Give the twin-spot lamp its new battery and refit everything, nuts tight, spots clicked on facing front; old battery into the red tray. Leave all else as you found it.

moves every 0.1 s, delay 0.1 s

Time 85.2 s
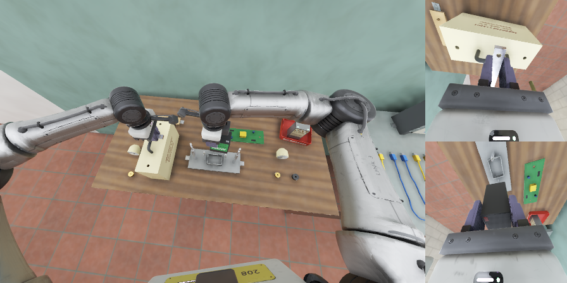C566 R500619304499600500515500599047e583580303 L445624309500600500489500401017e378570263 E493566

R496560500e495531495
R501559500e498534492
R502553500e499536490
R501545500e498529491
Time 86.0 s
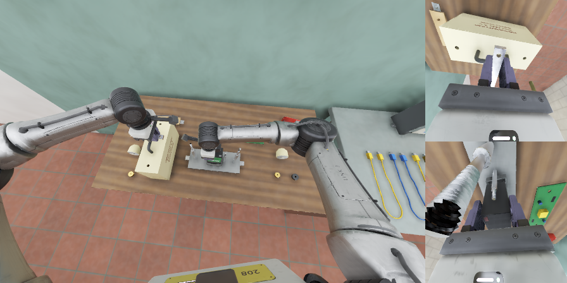C566 R497657304499600500511500599047e579602298 L445624309500600500489500401017e378570263 E493566

R501498501500500499500
hold
hold
R500500500
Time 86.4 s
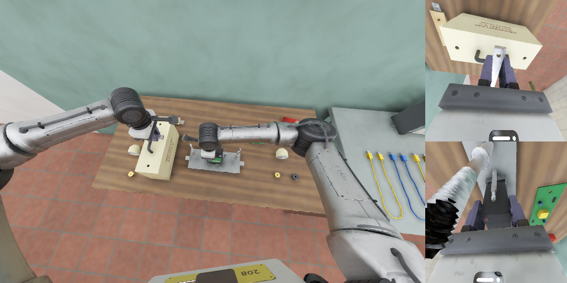C566 R498657304499600500511500599047e579603297 L445624309500600500489500401017e378570263 E493566

R500502500500500499500
R500503500
R500503501
R501504501
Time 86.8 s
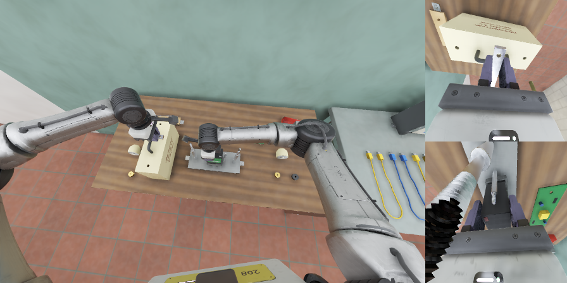C566 R497659303500600500511500599047e579603297 L445624309500600500489500401017e378570263 E493566

R501504500
R500504500
R500504500
hold
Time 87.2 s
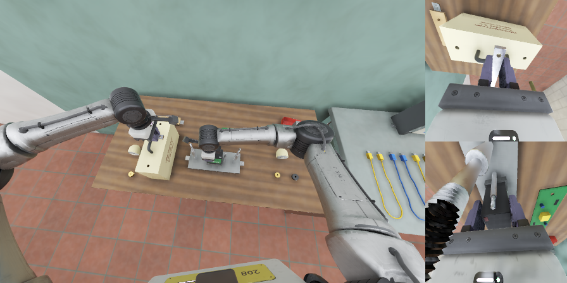C566 R498661304500600500511500599047e578605297 L445624309500600500489500401017e378570263 E493566

R500499500
hold
hold
R500501500
R500504500
